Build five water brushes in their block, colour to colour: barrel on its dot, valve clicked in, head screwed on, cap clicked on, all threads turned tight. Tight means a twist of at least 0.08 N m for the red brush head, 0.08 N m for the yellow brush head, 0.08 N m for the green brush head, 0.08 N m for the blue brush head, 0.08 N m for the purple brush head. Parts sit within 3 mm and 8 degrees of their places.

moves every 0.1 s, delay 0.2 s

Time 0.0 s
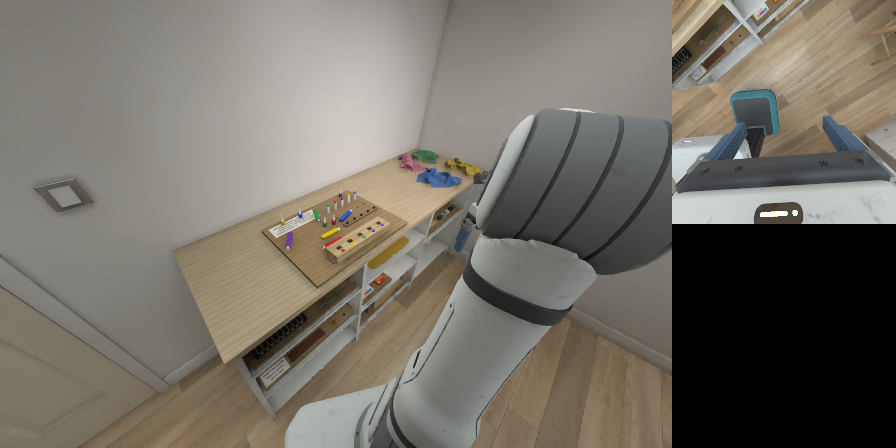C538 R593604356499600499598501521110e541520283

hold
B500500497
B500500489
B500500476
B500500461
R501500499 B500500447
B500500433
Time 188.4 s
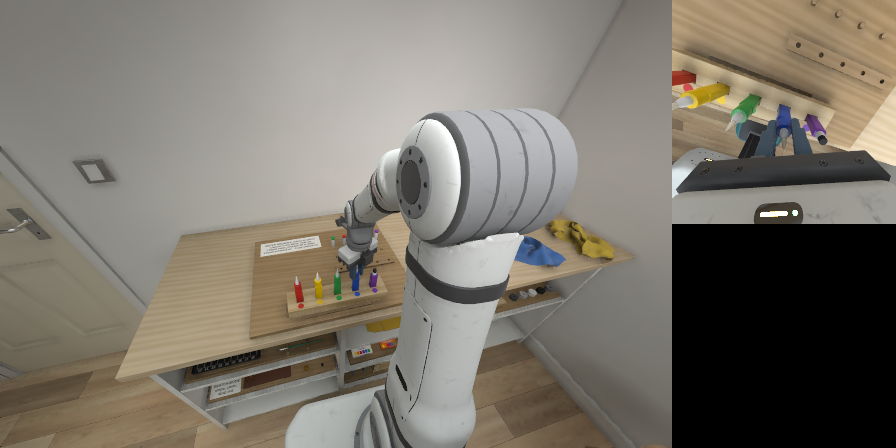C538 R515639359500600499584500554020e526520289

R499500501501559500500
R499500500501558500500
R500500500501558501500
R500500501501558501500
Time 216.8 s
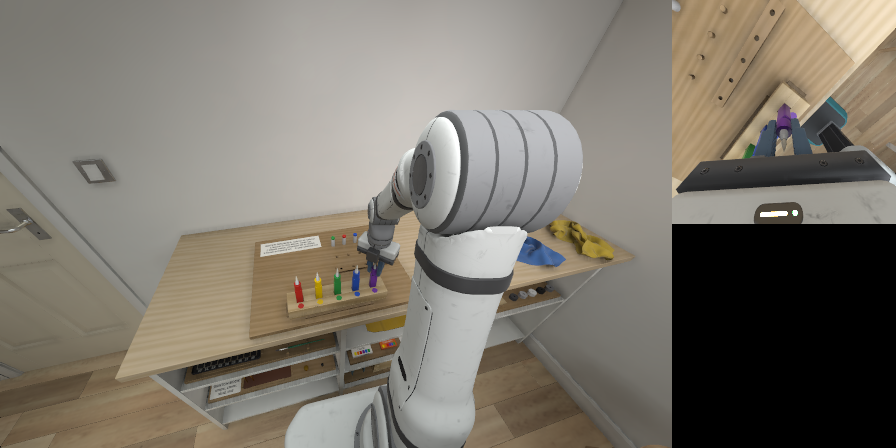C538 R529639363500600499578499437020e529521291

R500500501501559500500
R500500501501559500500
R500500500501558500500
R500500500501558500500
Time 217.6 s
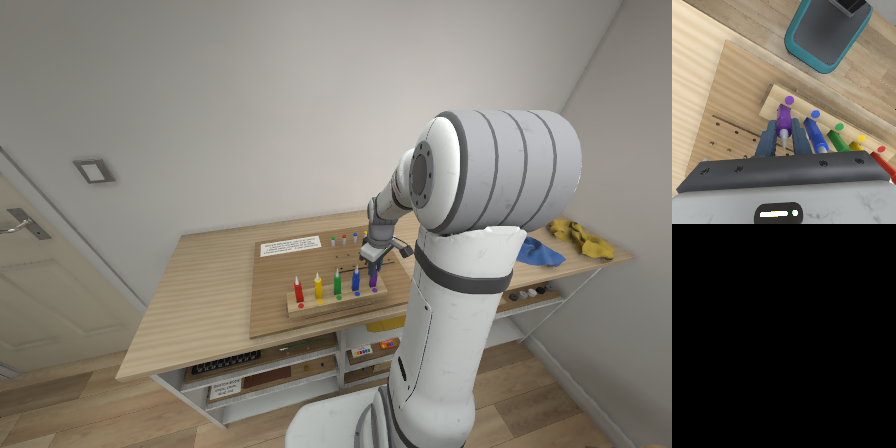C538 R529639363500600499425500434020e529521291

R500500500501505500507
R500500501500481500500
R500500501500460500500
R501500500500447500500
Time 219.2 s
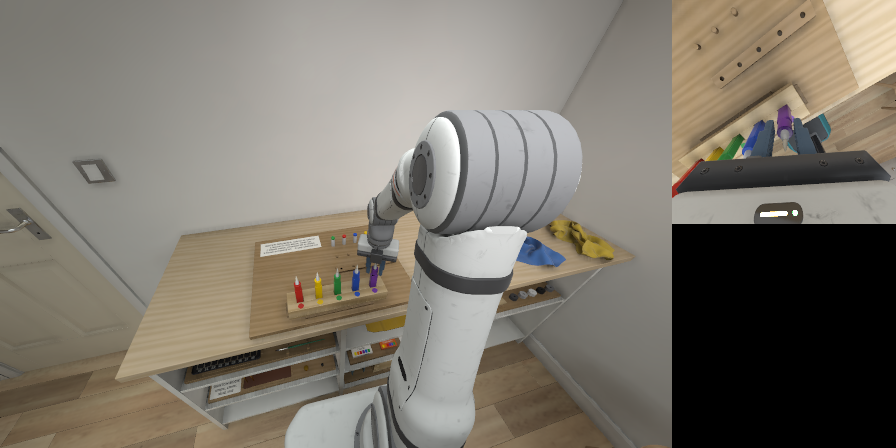C538 R529639363501600500599499486027e529521291

R500500500500441499500
R500500500499441499500
R500500500499441499500
R500500500500441500500
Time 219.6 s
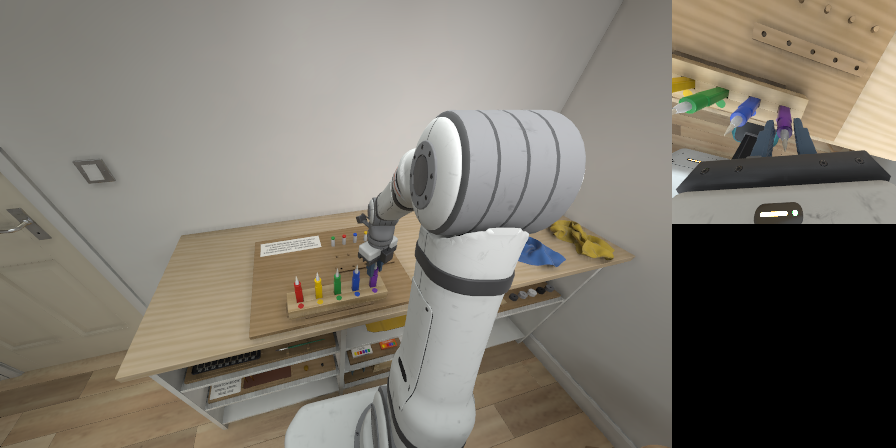C538 R529639362500600500574500568027e529520291

R500500500500440500500
R501500500500442499500
R500500500500453499500
R500500500500467500500
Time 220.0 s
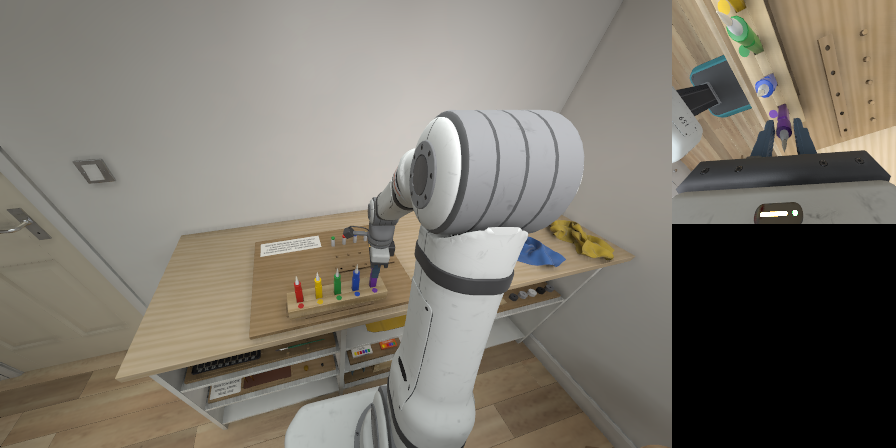C538 R529639363500600500494500600027e529520291

R500499500500482500500
hold
R500500500
hold
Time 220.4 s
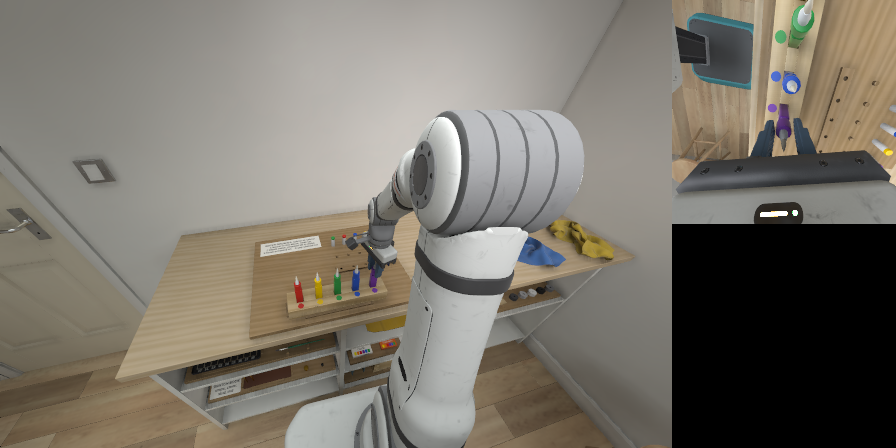C538 R529639363500600500454500589027e529520291

R500500500500502500473
R500500500500512500500
R500500500500525500500
R500500500500541500500
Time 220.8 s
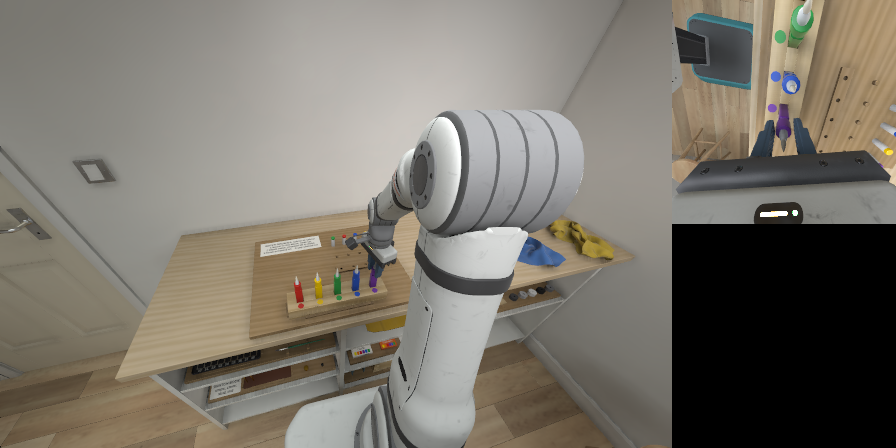C538 R529639363500600500454500589027e529520291

R500500500500553501500
R500500500501558501500
R500500500501557500500
R500500500500543500500
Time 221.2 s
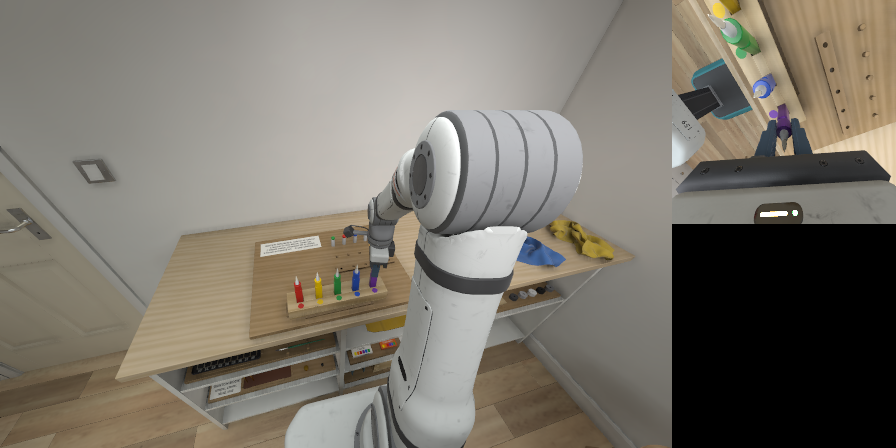C538 R529639363500600500520500598020e529521291

R500500500500528501500
R500500500501521501500
R500500500501520500500
R499500501500520500500
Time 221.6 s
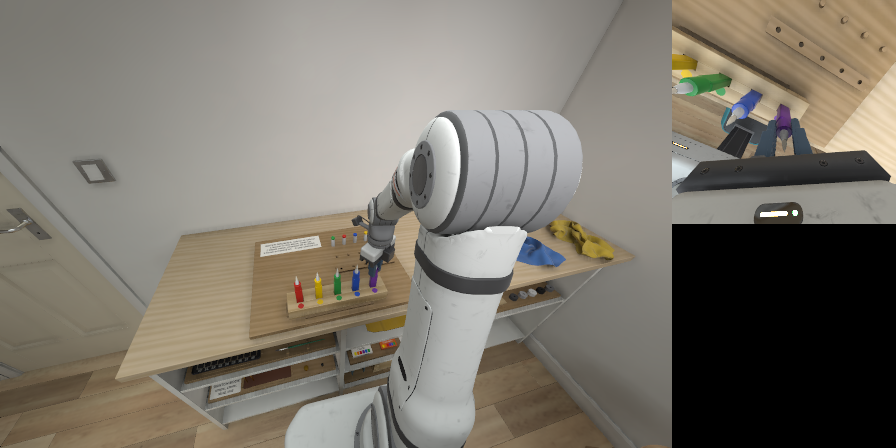C538 R529639362500600500571500571020e529521291

R500500501500522501500
R500500500501535501500
R500500500501551500500
R499500500501558500500
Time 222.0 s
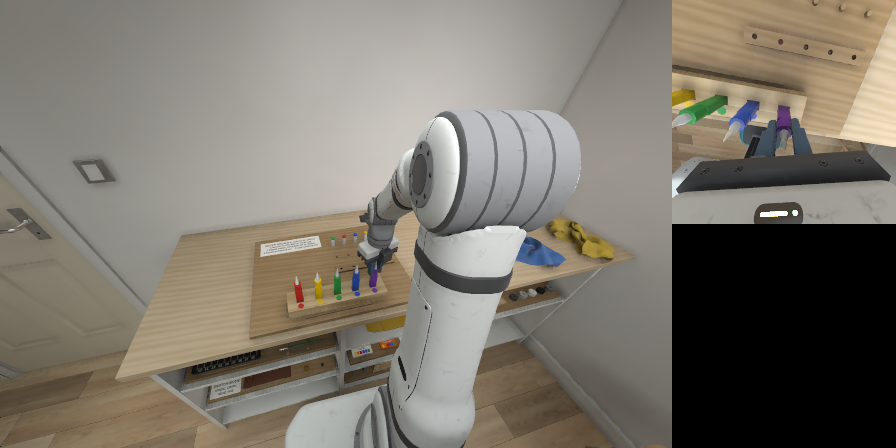C538 R529639363500600499587500549020e529521291

R500500501501559501500
R500500501501559501500
R500500501501559501500
R500500501501559500500
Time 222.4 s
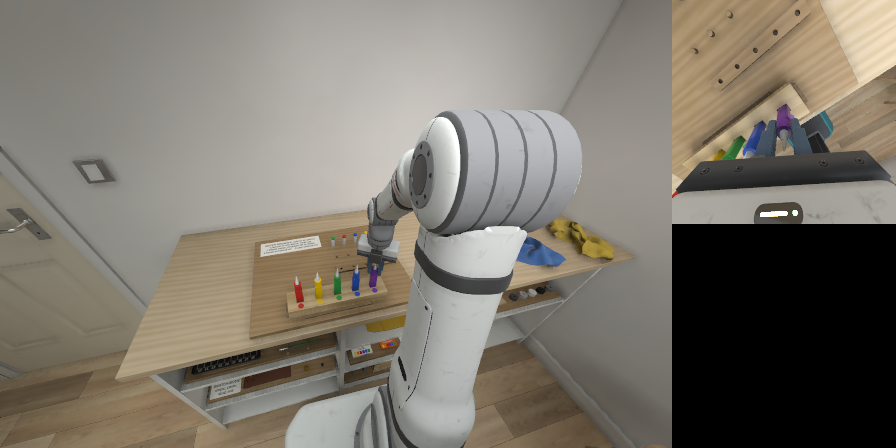C538 R529639362501600499595499470020e529521291

R500500500501560500500
R500500500501560500500
R500500500501559500500
R500500501501559500500
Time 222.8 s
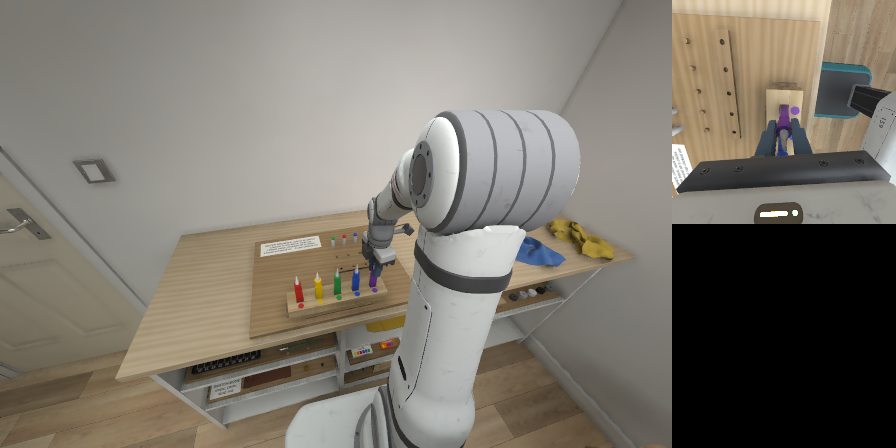C538 R529639362501600499526499403020e529521291

R500500501501559500500
R500500501501559500500
R500500500502557500500
R500500500502547500500
